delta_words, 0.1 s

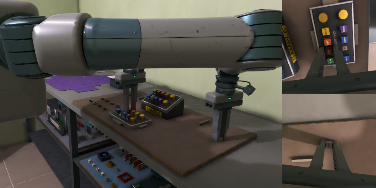R 291 369 752, 0 100 0, -90 0 -43, 21. L -39 345 950, 0 100 0, -79 0 -61, 25. Base. Camera 397, 1 28 96, 100 -3 0

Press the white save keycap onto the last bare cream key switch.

R up 1 close 3 L up 4 tipaway 0 open 8 B500500500
